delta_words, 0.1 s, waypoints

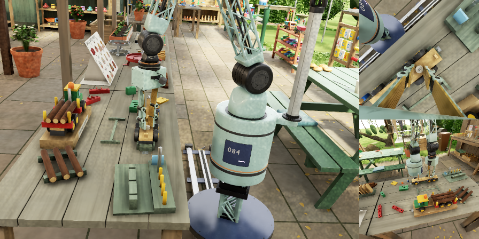R -96 580 1285, 0 100 0, -70 0 -71, 33. Base. Camera 667, 3 40 92, 100 -7 0

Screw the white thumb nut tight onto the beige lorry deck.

R left 1 near 1 ccw 29 B500500500
